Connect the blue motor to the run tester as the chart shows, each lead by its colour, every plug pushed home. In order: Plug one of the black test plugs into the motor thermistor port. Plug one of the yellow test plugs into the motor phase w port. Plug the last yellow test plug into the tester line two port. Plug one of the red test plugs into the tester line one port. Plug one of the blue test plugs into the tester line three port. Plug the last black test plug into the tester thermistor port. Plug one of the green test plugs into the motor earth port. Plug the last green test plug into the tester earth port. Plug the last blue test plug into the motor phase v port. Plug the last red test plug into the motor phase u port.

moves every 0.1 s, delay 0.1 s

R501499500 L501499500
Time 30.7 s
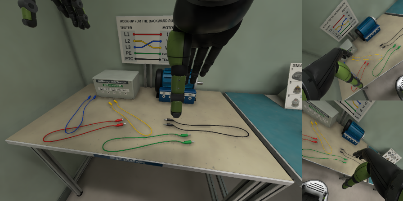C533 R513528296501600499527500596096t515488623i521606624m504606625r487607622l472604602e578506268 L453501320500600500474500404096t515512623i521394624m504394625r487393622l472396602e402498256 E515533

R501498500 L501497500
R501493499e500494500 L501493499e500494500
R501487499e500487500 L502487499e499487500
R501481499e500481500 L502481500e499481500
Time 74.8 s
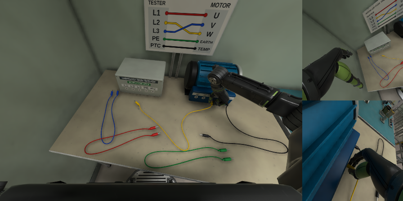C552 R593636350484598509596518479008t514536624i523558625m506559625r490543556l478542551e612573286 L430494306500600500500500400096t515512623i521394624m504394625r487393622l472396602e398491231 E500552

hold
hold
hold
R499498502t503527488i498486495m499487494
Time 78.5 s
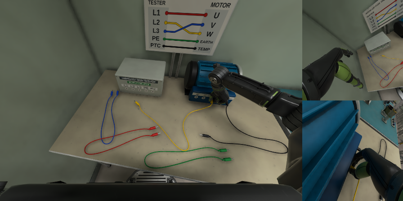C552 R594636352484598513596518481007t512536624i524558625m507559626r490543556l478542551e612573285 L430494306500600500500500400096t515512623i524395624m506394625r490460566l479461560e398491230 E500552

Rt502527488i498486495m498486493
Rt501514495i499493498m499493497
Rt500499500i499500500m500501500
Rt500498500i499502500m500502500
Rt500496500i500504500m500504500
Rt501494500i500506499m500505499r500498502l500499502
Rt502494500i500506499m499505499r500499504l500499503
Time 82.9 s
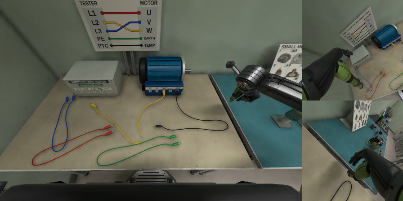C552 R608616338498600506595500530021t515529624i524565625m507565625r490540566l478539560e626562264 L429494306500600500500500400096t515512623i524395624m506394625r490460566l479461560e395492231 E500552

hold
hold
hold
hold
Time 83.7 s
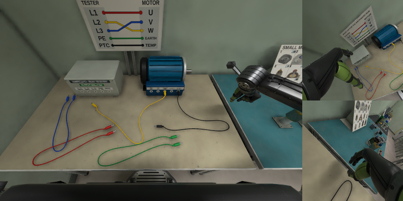C552 R609616338498600505595500530021t515529624i524565625m507565625r490540566l478539560e628562263 L430494306500600500501500400096t515512623i524395624m506394625r490460566l479461560e398491231 E500552

L481538498500497500500t500489501e471526496
L477545498500496500500t500486501i500511500m500512500
L476549498501495500500t500488500i500510500m500512500
L476550498501495500500t500488500i500511500m500512500
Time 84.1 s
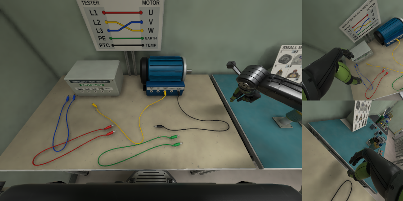C552 R609616338498600506595500530021t515529624i524565625m507565625r490540566l478539560e628562263 L422512306500600499506499400075t515498625i524410626m506407625r490460566l479461560e386502229 E500552

L477550498500495500500t500488500i500511500m500512500
R500499499 L477550498500495500500t500489500i500511500m500512500
L477550499500495500500t500490500i500512500m500512500
L478549499500495500500t500491500i500513500m500512500
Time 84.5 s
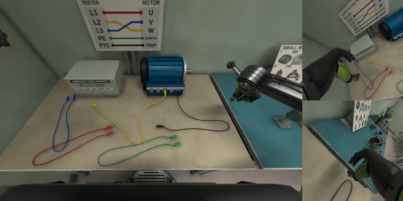C552 R609616338498600506595500530021t515529624i524565625m507565625r490540566l478539560e628562263 L412535306501600500513500401046t515484625i524424626m506423625r490460566l479461560e374519228 E500552

L479547499500495500500t500491500i500506500m500511500
L481545499500495501500t500491500i500505500m500505500
L482546500499494501500t500496500m500504500e496585537
L481548501499493500500m500501500e505581526
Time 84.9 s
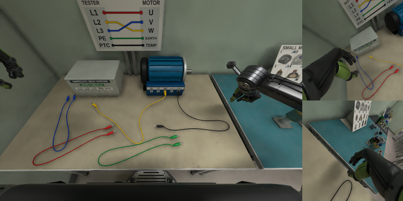C552 R609615338498600506595500530021t515529624i524565625m507565625r490540566l478539560e628562263 L404556306501600501520501402025t515474625i524434626m506434625r490460566l479461560e366549236 E500552

L480552501499492500500t500495499i499504499m500504499r500499499l500500499e511567504
L481552501500490501500t500498500i500500499m500501500r500499500e511550484
L483551502500488501500e508533472
L485552505500486501500i500498500m500499500e507521471
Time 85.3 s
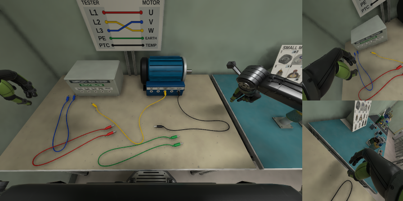C552 R609615337498600506595500530021t515529624i524565625m507565625r490540566l478539560e628562263 L396578307501600501533500406019t515471624i523437625m506436625r490460566l479461559e369579240 E500552

L490552509500482501500e505513479
L496551513500479500500l500500501e502504491
L501543515501479500500
L505531514501481500500
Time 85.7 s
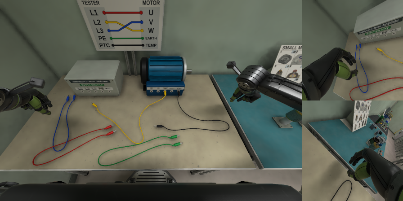C552 R609615338498600506595500530021t515529624i524565625m507565625r490540566l478539560e628562263 L393601312501600501558500418021t515471625i523435625m506436625r490459566l478461560e372586231 E500552

L507524513501482500500e490472519
L506522512501482500500e495483524
L506519511501482500500e506510529
L509518511501483500500e514529530
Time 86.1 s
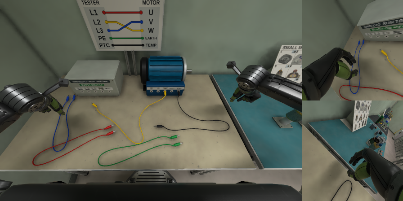C552 R609615338498600506595500530021t515529624i524565625m507565625r490540566l478539560e628562263 L395612318500600502578501437021t515471625i523435625m506436625r490459566l478461560e369579239 E500552

L511517512501483500500e519534531
L512516512501483500500e518526530
L513515512501484500500e511505531
L513514512500484500500e502483533
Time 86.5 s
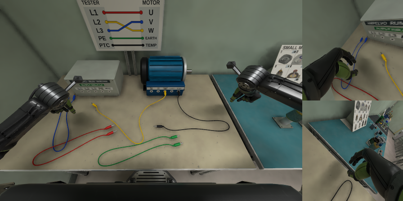C552 R609616337498600505595500530021t515529624i524565625m507565625r490540566l478539560e628562263 L400620323500600504591502459021t515471625i523435625m506436625r490459566l478461560e376591252 E500552

L511513512500484500500e500472534
L510513511501484499500e503473533
L512514512501483499500e508477534
L516516515501479500500e516481541
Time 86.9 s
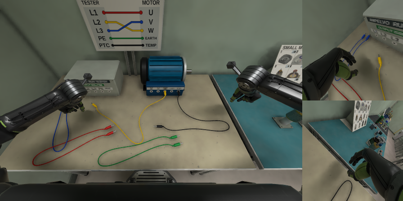C552 R609616337498600505595500530021t515529624i524565625m507565625r490540566l478539560e628562263 L405626329498600504598502483021t515471625i523435625m506436625r490459566l478461560e377581266 E500552

L518518518501476500500e525486545
L519519520501474500500e529492542
L518517519501475501500e531498536
L515514515501480501500e528501528
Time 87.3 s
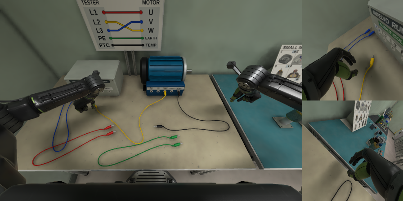C552 R609615337498600505595500530021t515529624i524565625m507565625r490540566l478539560e628562263 L412634337496600505598503519021t515471625i523435625m506436625r490459566l478461560e386575284 E500552

L511510510500486500500e521503518
L506505505500492500500e513503510
L502502501501496499500e506501505
hold
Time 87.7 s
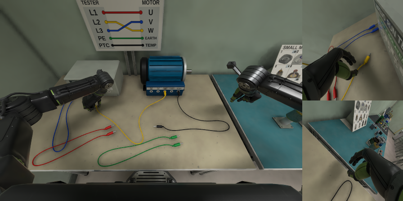C552 R609616337498600506595500530021t515529624i524565625m507565625r490540566l478539560e628562262 L417638341494600504593504537021t515471625i523435625m506436625r490459566l478461560e395576292 E500552

L499499500500500500500
hold
hold
hold
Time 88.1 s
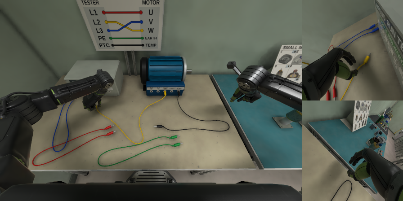C552 R609616337498600505595500530021t515529624i524565625m507565625r490540566l478539560e628562262 L417638342494600504592504538021t515471625i523435625m506436625r490459566l478461560e396576293 E500552

hold
hold
L499499498
L499499497
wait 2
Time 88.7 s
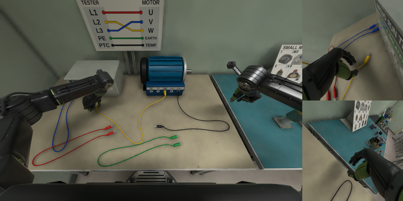C552 R609616337498600505595500530021t515529624i524565625m507565625r490540566l478539560e628562262 L416638341494600504592504538021t515471625i523435625m506436625r490459566l478461560e396576293 E500552

L492507503500496500500
L487515506500493500500
L490516504500495500500
L496512500
